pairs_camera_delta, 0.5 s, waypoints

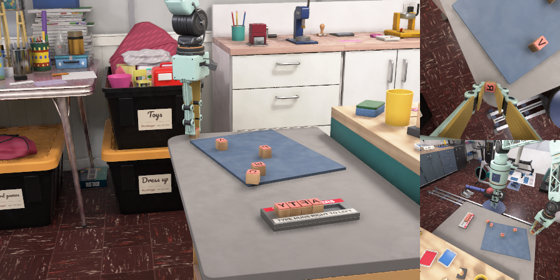R -57 -46 1777, 2 96 29, -37 28 -89, 31. Base. Camera 1225, -2 -96 -29

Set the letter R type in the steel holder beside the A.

position x=+2 y=-29 z=-17 rotation rx=+0.1 ry=+1.5 rz=+0.4 grip=-5 | base forward=+0 left=+0 turn_left=+0.0
